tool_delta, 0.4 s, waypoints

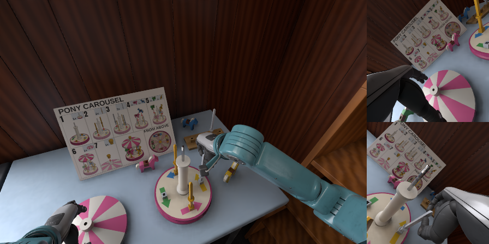R 67 456 337, -2 100 7, -35 -7 93, 6, tips 18 29 106, 19 59 108, 5 41 64. L -273 516 145, 0 100 0, 37 0 -93, 96, tips 15 12 123, 21 -106 124, 4 -106 125. Base. Head -22 41. Camera 638, 0 66 75, 100 0 0

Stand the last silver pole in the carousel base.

R500500500500500500508t500497500i498509499m501502510 L500500500 B500500500
